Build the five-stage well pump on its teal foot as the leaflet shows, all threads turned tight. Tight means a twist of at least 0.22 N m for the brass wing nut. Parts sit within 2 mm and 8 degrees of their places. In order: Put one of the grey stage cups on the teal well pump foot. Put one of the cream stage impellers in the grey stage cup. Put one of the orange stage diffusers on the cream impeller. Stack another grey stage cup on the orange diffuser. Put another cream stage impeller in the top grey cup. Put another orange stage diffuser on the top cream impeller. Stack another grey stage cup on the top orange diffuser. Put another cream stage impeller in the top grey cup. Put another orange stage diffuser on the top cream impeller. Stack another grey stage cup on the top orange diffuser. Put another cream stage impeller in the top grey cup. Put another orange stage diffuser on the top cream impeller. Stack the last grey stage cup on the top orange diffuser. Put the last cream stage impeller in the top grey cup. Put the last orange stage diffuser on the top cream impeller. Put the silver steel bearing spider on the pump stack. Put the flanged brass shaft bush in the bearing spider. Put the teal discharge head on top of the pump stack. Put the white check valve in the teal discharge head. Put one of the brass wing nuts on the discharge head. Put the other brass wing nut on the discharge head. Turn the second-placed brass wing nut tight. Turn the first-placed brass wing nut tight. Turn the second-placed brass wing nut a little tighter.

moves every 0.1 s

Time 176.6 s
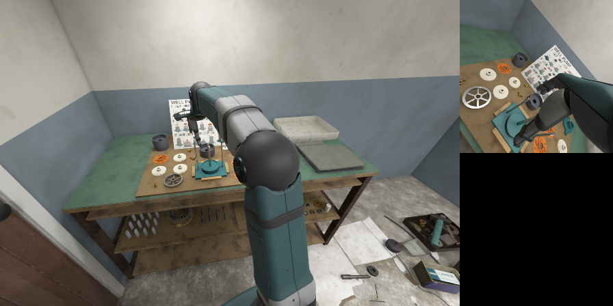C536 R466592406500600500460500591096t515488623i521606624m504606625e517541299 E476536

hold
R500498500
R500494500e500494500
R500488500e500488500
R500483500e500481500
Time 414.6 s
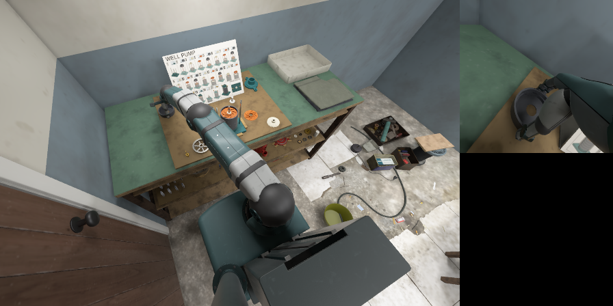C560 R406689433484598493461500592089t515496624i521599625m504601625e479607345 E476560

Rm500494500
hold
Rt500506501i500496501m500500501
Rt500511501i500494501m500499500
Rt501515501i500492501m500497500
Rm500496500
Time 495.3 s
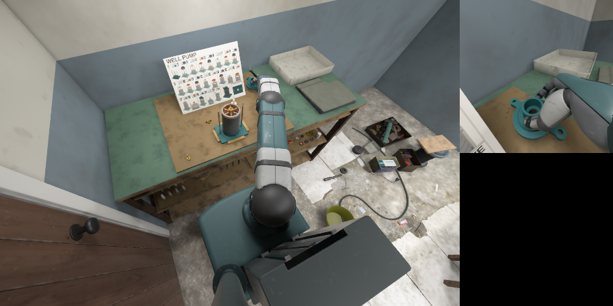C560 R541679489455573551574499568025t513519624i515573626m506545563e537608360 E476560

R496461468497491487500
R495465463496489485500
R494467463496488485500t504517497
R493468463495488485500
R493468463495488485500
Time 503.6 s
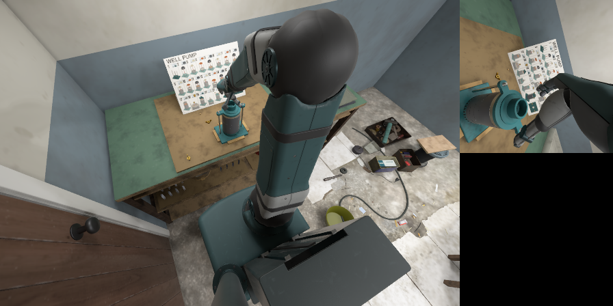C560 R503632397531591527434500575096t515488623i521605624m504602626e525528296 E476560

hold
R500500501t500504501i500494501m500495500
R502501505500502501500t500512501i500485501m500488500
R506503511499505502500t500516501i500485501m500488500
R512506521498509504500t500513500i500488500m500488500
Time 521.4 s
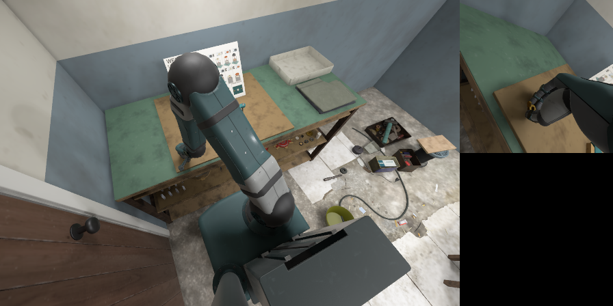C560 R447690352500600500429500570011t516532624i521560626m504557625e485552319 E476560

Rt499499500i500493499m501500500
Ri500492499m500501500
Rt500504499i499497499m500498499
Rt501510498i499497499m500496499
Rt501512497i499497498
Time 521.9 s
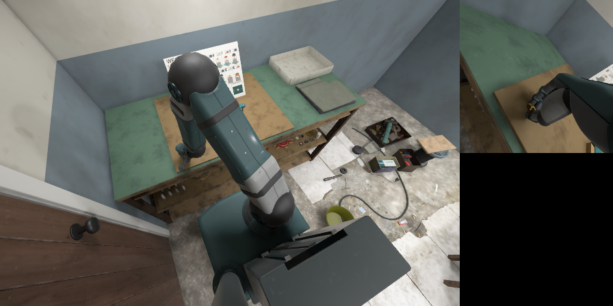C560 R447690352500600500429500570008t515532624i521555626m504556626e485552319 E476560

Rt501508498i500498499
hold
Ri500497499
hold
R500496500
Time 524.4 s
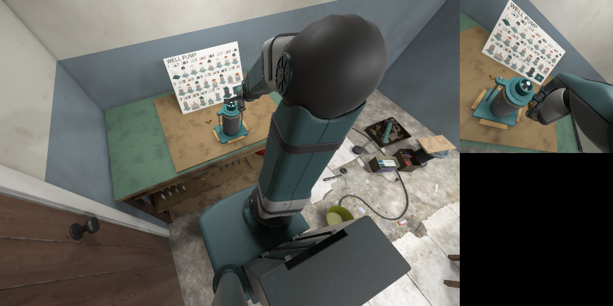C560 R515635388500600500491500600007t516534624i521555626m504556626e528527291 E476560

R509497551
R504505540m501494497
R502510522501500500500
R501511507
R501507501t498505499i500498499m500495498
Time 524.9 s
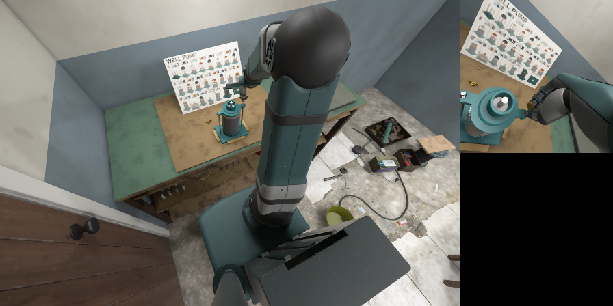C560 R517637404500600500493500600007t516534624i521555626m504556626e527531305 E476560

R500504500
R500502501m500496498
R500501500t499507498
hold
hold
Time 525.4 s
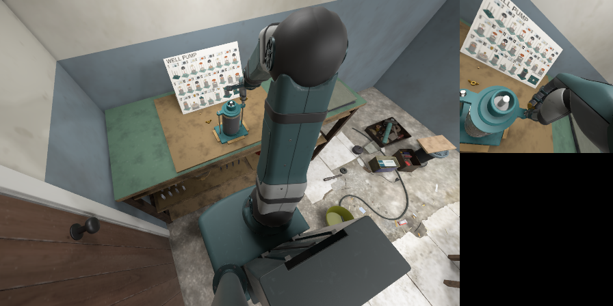C560 R517639404500600500493500600008t515533625i521555625m504556626e527531306 E476560

hold
R500504500500500500500
R500508500
R501510500
R501509500
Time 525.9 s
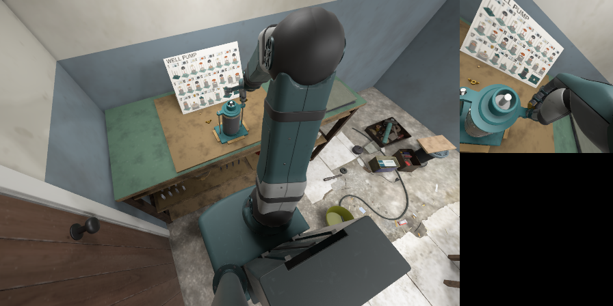C560 R517641404500600500493500600007t515533625i521555625m504556626e527532308 E476560

R500507500
R500505500
R500503500
hold
hold
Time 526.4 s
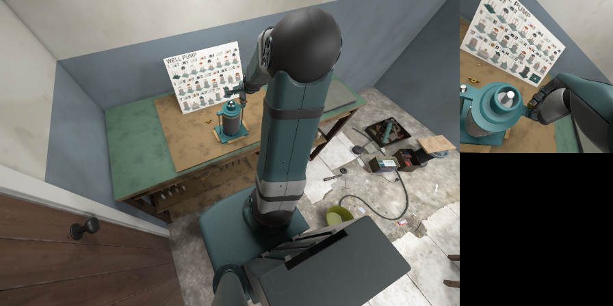C560 R517643404500600500493500600009t515532625i521556626m504557626e527532309 E476560

hold
Rt500503499i500499500m500498499
Rt500499500i500499500m500499500
Rt500498500i500502500m500502500
Rt500496500i500504500m500504500
Rt500490500i500514500m500511500
Rt500489499i500515499m500513499
Rt500494500i500510500m500510500
Rt500499500m500504500
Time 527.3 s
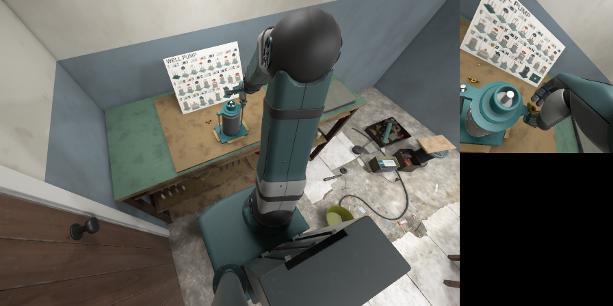C560 R517643404500600500494500600033t515522624i521570625m504569625e527532309 E476560

hold
hold
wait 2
R500498500
R500494500
R500488500
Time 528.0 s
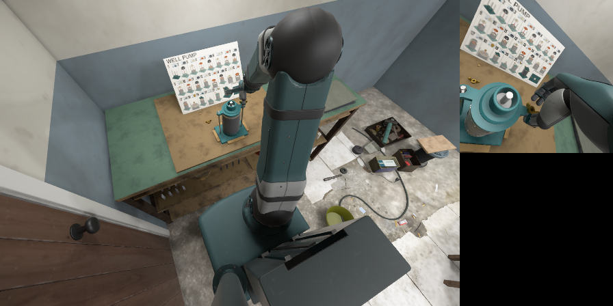C560 R517642404500600500493500600032t515523625i521570626m504570626e527532309 E476560

R500484500
R500483500
R500487500
R500491500
R500495500
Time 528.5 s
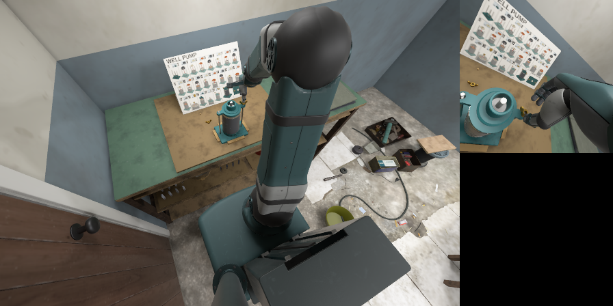C560 R517635404500600500493500600032t515523625i521570626m504570626e527530304 E476560

R500497500
hold
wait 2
Rt504502500i500504500m500501500
Rt527514498i501522500m500512503
Rt547535486i503551489m500542501
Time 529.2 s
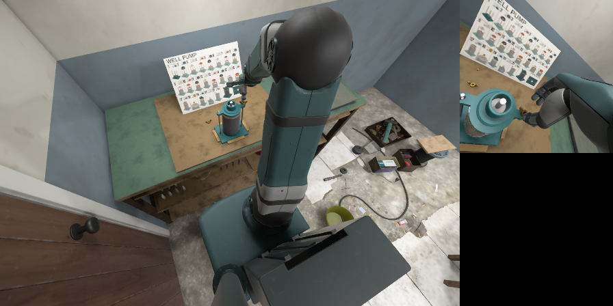C560 R517635404500600500493500600033t522526625i521576626m504572626e527530304 E476560

Rt548553469i505561477m500561492
Rt523562456i504545477m501567475
Rt497551461i502524483
Rt488531475i501509492
Rt495510491i499501500m500505495
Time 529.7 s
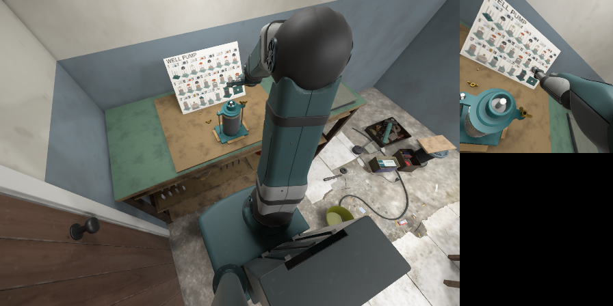C560 R517635404500600500493500600033t565595580i526638603m505648607e527530304 E476560

Rt496495505i494478517m499480514
Rt492479513i490445527m499432519
Rt480465512i493421521m501401488
Rt469455501i497430507m502417460
Rt470461494m503458455
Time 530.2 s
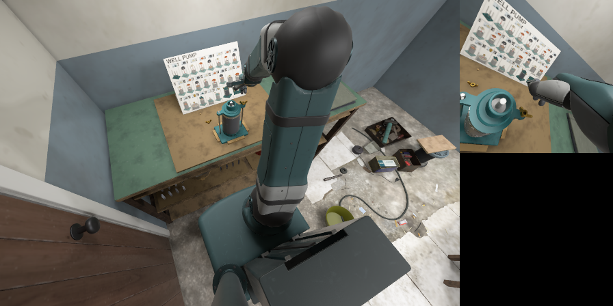C560 R517635404500600500493500600000t542570588i517566629m504554603e527530304 E476560

Rt481477493i500483497
Rt491489498i500494498m500497492
Rt497498498i500497499m500499494
R497501502500499499500t499499498i500497499
R491503506499496499500t499499498i500499500
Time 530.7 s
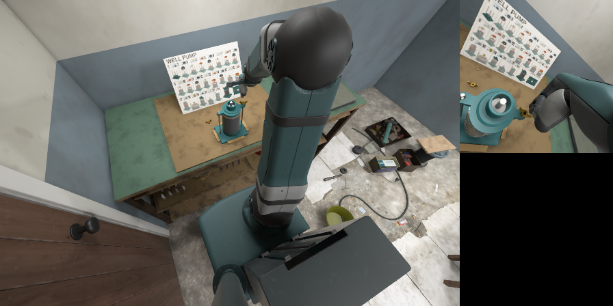C560 R517635404500600500493500600000t524545583i517548625m506543575e527530304 E476560

R482507512498492497500
R470511520498488496500t499500498
R462516524498485494500t498500499
R457519525497483494500
R456523522497483493500
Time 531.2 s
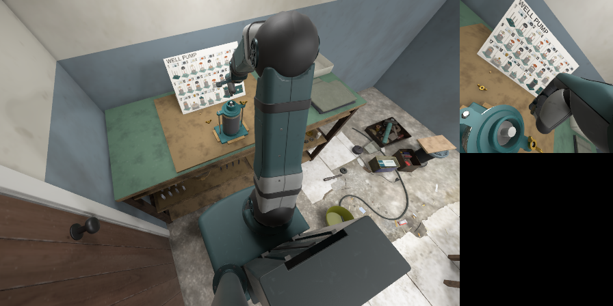C560 R502641413509600497472506596000t521544581i517548624m506543574e522537317 E476560

R455527517498482494500
R457533509498482494500
R460538502498483494500
R463542496498484494500
R465544492499484495500
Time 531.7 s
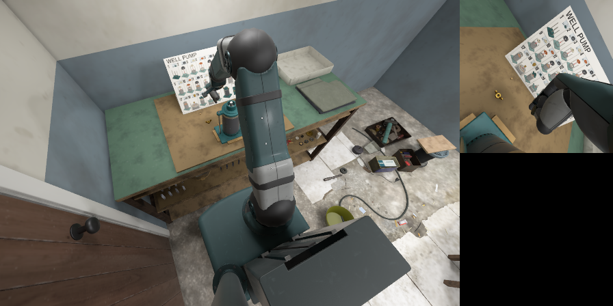C560 R482659418522597497445515582000t521544581i517548624m506543574e511549331 E476560

R468545490499485495500
R473545490499487496500
R481539492499491497500
R490527496500495499500
R495515498
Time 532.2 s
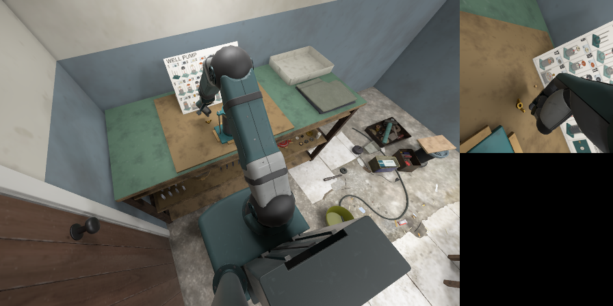C560 R471679414529596500432521570000t521544581i517548624m506543574e503560339 E476560

R498507499
R499504499500500500500
hold
hold
R501500500
hold
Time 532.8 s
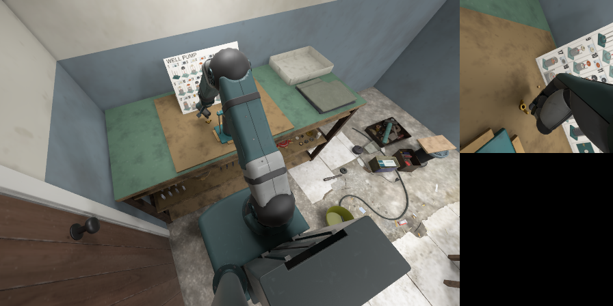C560 R471681414529596500431521570000t521544581i517548624m506543574e502561340 E476560

hold
R500500500
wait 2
R500507500
R500513500
R500515501
R500513501
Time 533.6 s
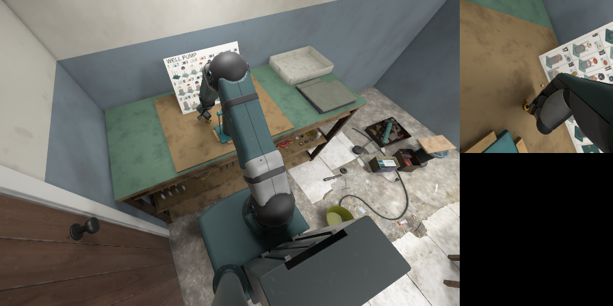C560 R471686414529596500432521570000t521544581i517548624m506543574e501564341 E476560

R500510500
R498507500
R493504501500499500500
R487502501500498500500
R484501501500497500500
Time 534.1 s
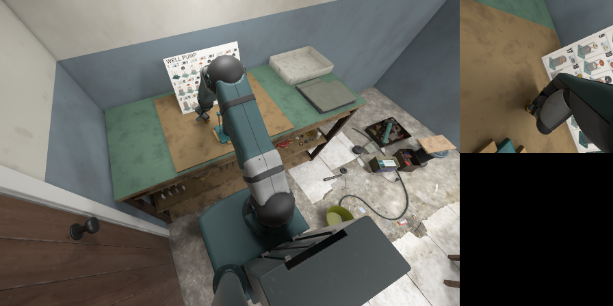C560 R467689414529596501430521569000t521544581i518545624m506543574e500567343 E476560

R482501501500497500500
R482501502500497500500
R482501502500498500500
R485500501500498500500i499503501
R488498500i499507502
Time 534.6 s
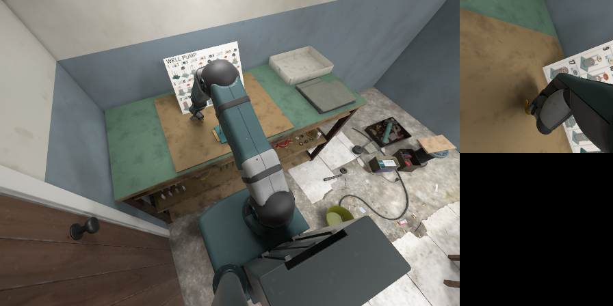C560 R459688415529596502427521565000t521544581i518544623m506543574e496569343 E476560

R494491500500499500500
R499483500i499503501
R501481500i500497499
R501485500
R500490500i500499500
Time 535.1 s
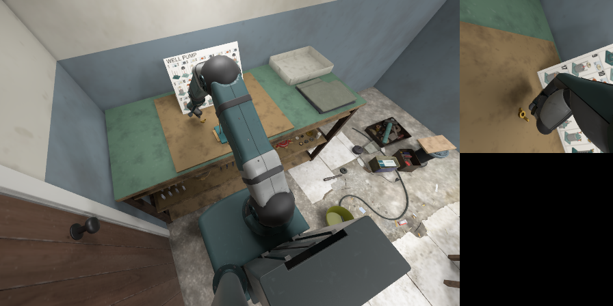C560 R459681415529596502427521565000t521544581i517546624m506543574e497565340 E476560

R501494500i500500501
hold
R500499500
Ri500501501
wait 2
R500495500
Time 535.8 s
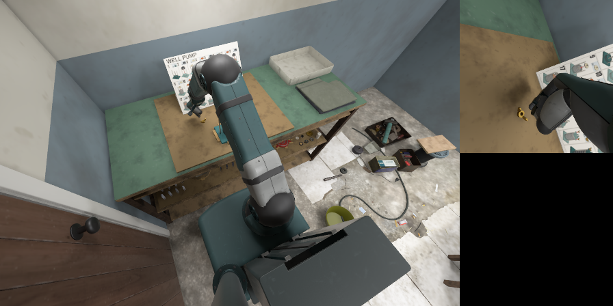C560 R459680415529596502427521565000t521544581i517548625m506543574e497564340 E476560

R500490500
R500488500
R500490500
R501493500
hold
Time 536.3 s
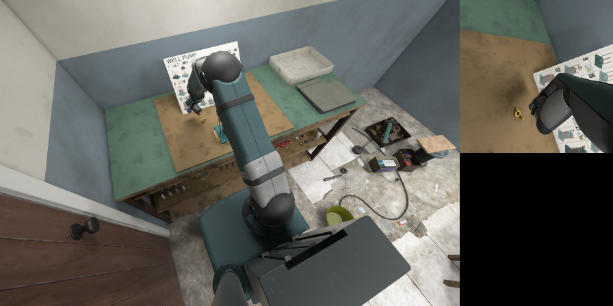C560 R459676415529596502427521565000t521544581i517548625m506543574e498562338 E476560

R500498500
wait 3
Rt500500502i499503501m500500501
Rt499498518i499517504m500501512
Rt497481538i500532504m499510532
Rt495458541i503549500m498538547
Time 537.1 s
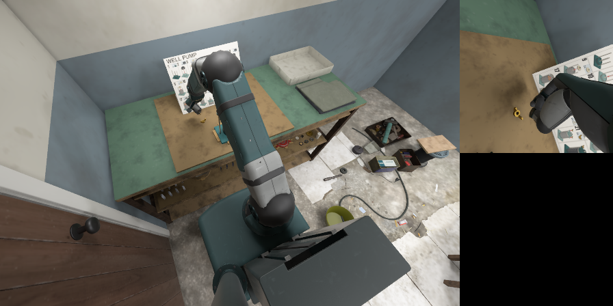C560 R459675415529596502427521565000t520542598i516563628m506544587e498561338 E476560

Rt495448526i504537498m498560539
Rt497462508i504530495m499553519
Rt499480498m500527502
Rt500492498m500511499
hold
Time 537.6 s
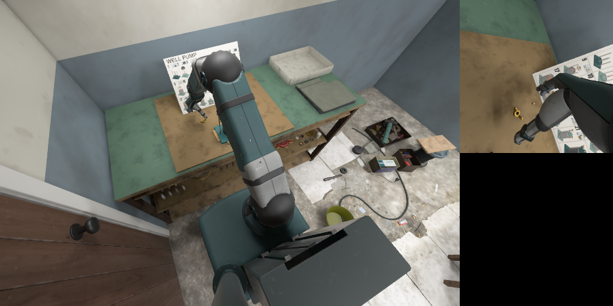C560 R459675415529596502427521565096t515490624i521605624m504603625e498561338 E476560

hold
hold
R501501500501502501500t500511501i500488501m500488500
R502503500501504503500
R504506499502508505500t500514501i500487501m500489500
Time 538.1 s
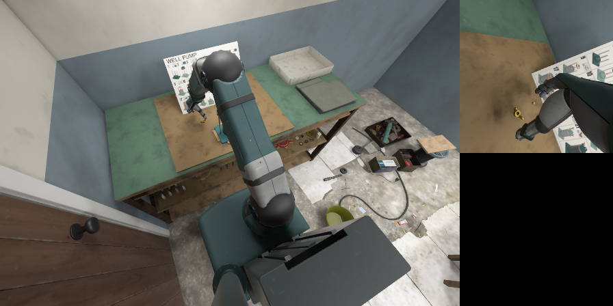C560 R459676415527596502429518568082t515498624i521594625m504596625e498561338 E476560

R505508499502511507500t500512500i500489500m500488500
R506509499503512509500t500512500i500488500m500488500
R506510499503513509500t500511500i500490500m500488500
R506511498503513510500t500505500i500499500m500499500
R505510498503511509500t501518498i500491499m500495499
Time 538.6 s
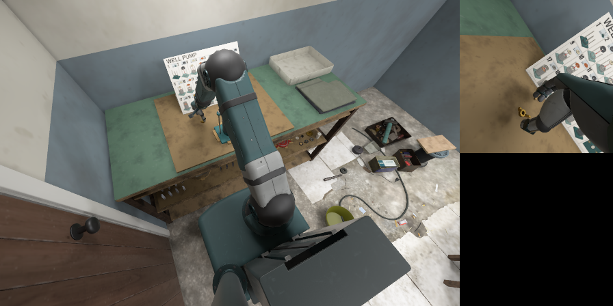C560 R461681415511599503444504583056t515512625i521583626m504583626e499561338 E476560

R504507499502508506500t500502500i500497500m500498500
R503504500501505504500t501515498i500487499m500491499
Rt499494500i500502500m500499500
R501501500500501501500t499495500
hold
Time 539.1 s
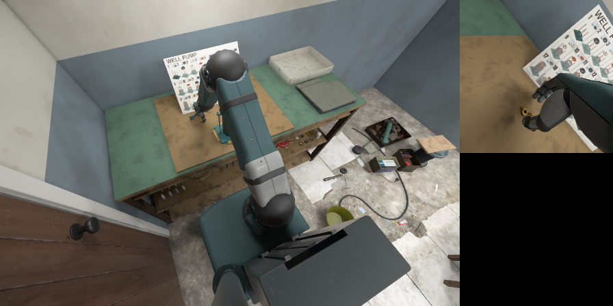C560 R462683414506600503450500586044t515518624i521577625m504579625e500562339 E476560

Rm500501500
hold
hold
R500505500t500505500i500495500m500495500
R500510499
R500514499i500495500
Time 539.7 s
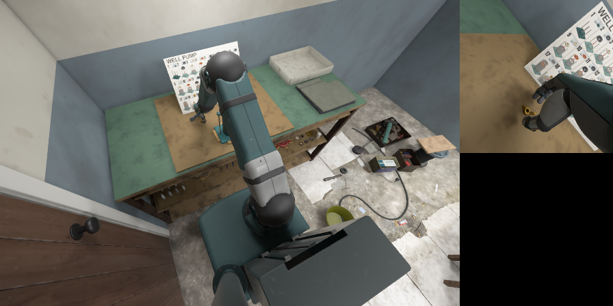C560 R462686414506600503450500586042t515519624i521575625m504575625e500563340 E476560

R500514500t500504500i500495500m500495500
R501512500t500503500i500495500
R501509500t500503500m500496500
Ri500499500m500499500
R500501500t501511498i500494499m500497499
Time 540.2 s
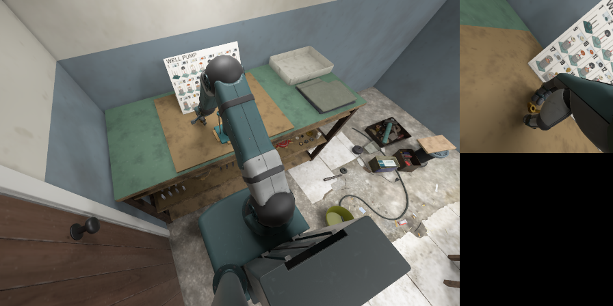C560 R462690414506600503450500586033t515522624i521570625m504571625e499566342 E476560

Rt500503500i500498500m500499500
Rt501510498i500493498m500496499
R500500500t499501501i500497501m500497501
Rm500496501
Rt499500501i500499501m500497501
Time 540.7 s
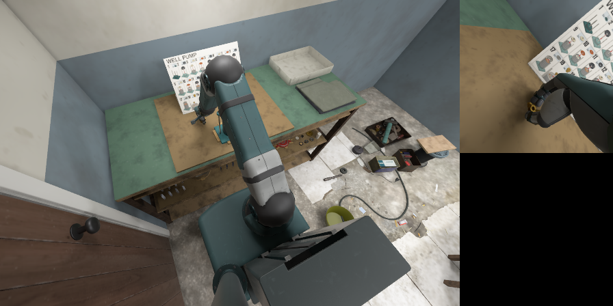C560 R462690414506600503450500586021t515529624i521564625m504566625e499566342 E476560

Rt500502501i500496500m500495500
Rt500504500i500495500m500494500
Rt500504500i500495500m500495500
Rt500505500i500494500m500495500
Rt500504500i500494500m500494500
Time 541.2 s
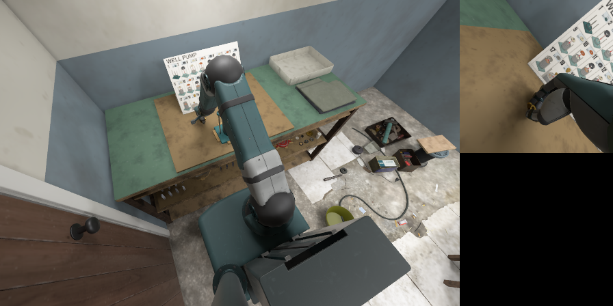C560 R462690414506600504450500586011t515534625i521559626m504559626e499566342 E476560

Rt500502500i500493500m500494500
R500501500500500500500t500499500i500492499m500500499
Rt500504499i500496499m500498499
Rt501510497i500496497m500498498
Rt501512497m500497499
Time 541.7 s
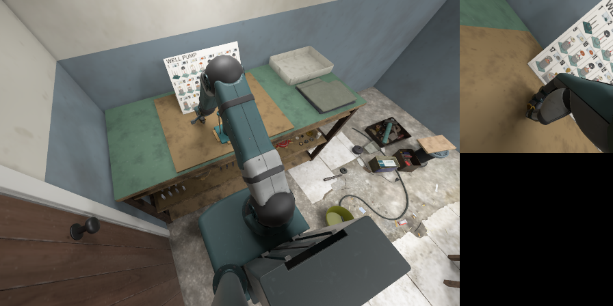C560 R462690414506600504450500586008t515534625i521555626m504557626e499566342 E476560

Ri500495498m501496499
Rt501507498i500496499m501497499
hold
Ri499496499m500496498
R500500500t500507498
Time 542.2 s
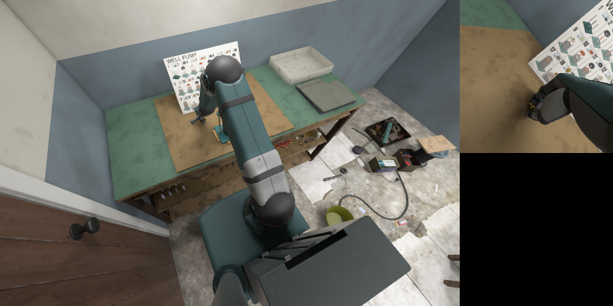C560 R462690414506600504450500586007t516534624i521555626m504558626e499566342 E476560

R500493500
R501485500
R502471498
R504461495
R507455490500501500500
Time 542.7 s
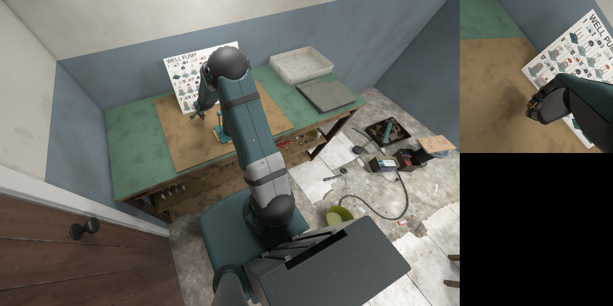C560 R463677413506600504450500586007t516534624i521556626m504557626e501559337 E476560

R511455485
R515456480500501500500t500508498
R517456477500501500500t500509498i500495498
R518457476499502500500t500510497
R519457476
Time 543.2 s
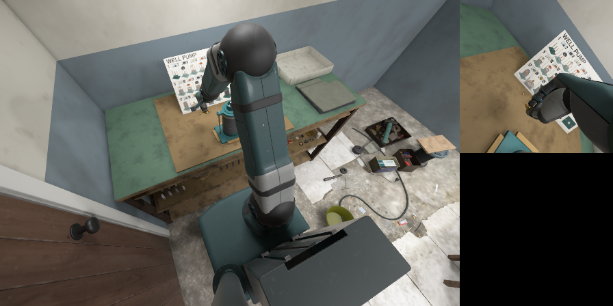C560 R471655402506600504452499588000t516540623i521552625m504555625e509541321 E476560

R519457475t500506498i499496498m500497499
R520459476500502500500
R526467478500504500500t500499502i500498501m500497501
R530477481499505500500
R526489488499504499500t500501501m500497501
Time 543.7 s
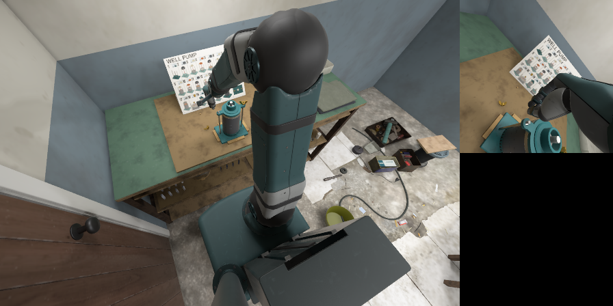C560 R482638391506600504456499590000t515540624i521552626m504552625e519530301 E476560

R518499495499503499500t501500500m500500501
R510503500t501505498i500495498m500498499
R505502501500501500500t501509497i499493497m500497498
Rt501508498i499495498m500498499
Rt501504499i499498499
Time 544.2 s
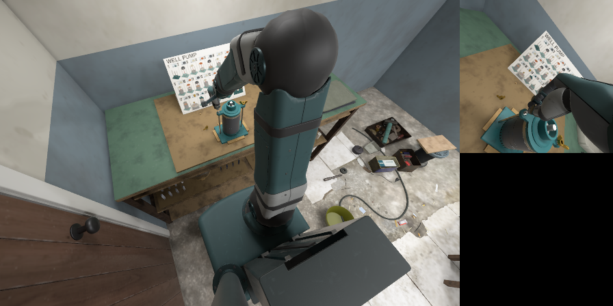C560 R487638390506600503459500591000t515541624i521551625m504550625e521529299 E476560

Rt501503499i500497499m500500501
R500500500t502503499i500499500
Rt516509498i502514503m500504502
Rt537522488i504549500m499535507
Rt546536474i507579482m499575498
Rt533545462i504574471m500588481
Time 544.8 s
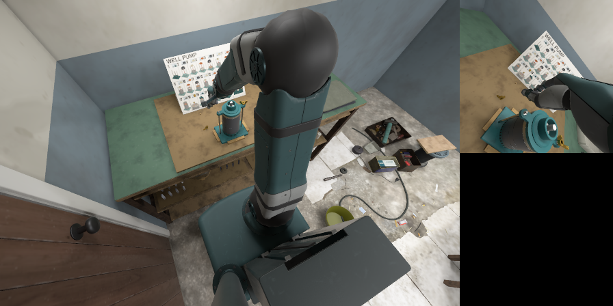C560 R487638390506600503459500591025t557566609i527611622m503600632e521529299 E476560

Rt509545458m502569470
Rt495530471m502533479
Rt495511489i499506494m501509492
Rt498497503i495488511m500489508
Rt496482512i490457526m499444519
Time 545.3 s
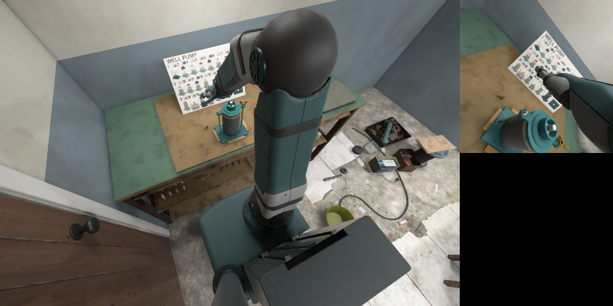C560 R487638390506600503459500591027t561601576i526640602m504646609e521529299 E476560

Rt486469514i491424527m500406494
Rt473458506i495425514m502411461
Rt468460495i500446500
Rt476471492i501474496
Rt487485494
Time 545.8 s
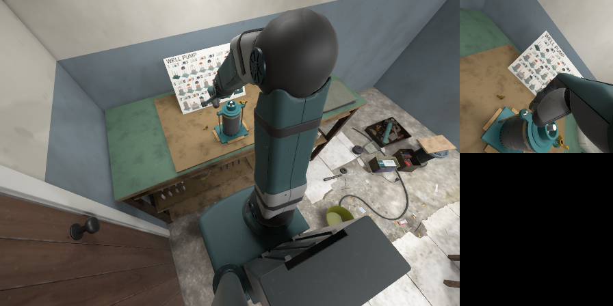C560 R487638390506600503459500591000t526548583i517552626m506544580e521529299 E476560

Rt494494497i500496499m500499494
R499502501t497498498i500498499m500500495
R496507503499500500500t498498499i500498499
R492514506498500500500
R487524510497500500500
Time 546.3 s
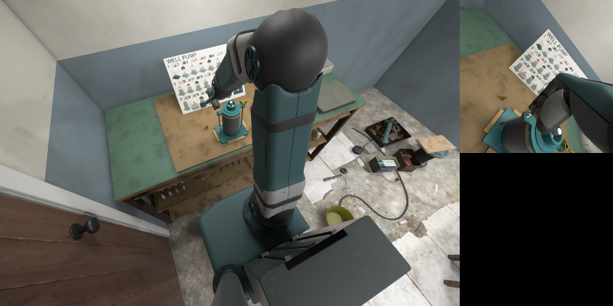C560 R485642392506600501459501591000t521544580i518546624m506543574e520530303 E476560

R482533513495500501500
R478539516495500501500i500502501
R476541516495500500500
R476541516495500500500
R478541515495501500500
